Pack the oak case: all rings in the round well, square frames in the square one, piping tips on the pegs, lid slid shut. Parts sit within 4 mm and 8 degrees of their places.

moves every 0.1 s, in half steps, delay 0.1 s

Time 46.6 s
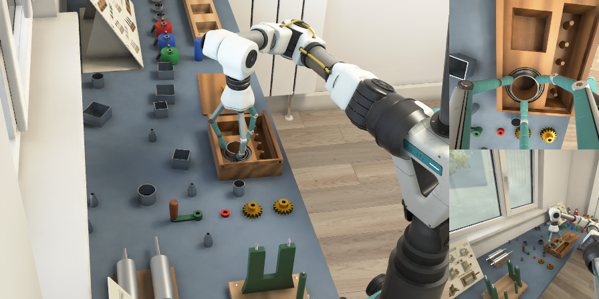C540 R518806615501600499596499474048t500471699i527516699m474516699e559764688

Rt500499500i501500500m499500500
Rt500499500i501501500m499501500
Rt500499500i501501500m499501500
Rt500498500i502501500m498501500
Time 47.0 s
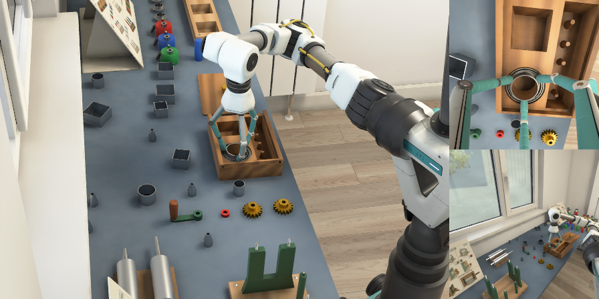C540 R518807615501600499596499474052t500469699i529517699m472517699e559764688

Rt500497500i501501500
Rt500497500
hold
Ri501500500m499500500
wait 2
R496472495
R485450487500502500500t500499500
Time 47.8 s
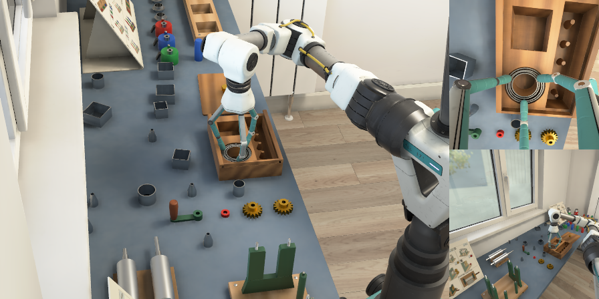C540 R518806615501600499596499474057t500465699i531517699m470517699e559764688

R453444466500512500500
R420456447503522500500
R396476432503532500500
R384492425502538501500
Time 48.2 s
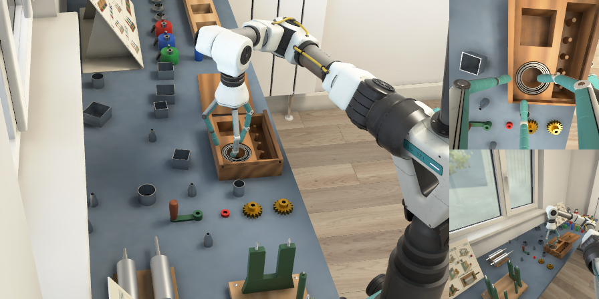C540 R509799610501600500594499467058t500465699i531518699m470517699e546757681

R382500424500544503500
R382506424500546503500
R380508423500546503500
R380508423500544503500
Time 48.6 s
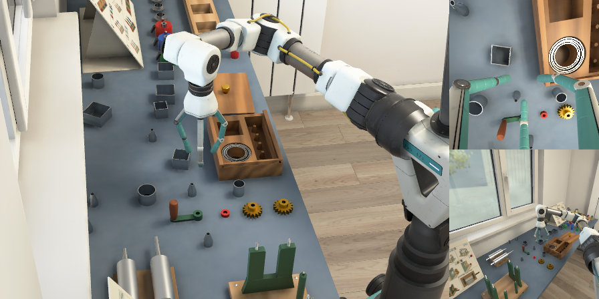C540 R490799597501600500584499445058t500465699i531518699m470517699e532749669

R380510423500542503500
R385512426500540503500
R399518434500530503500
R419520448499520504500
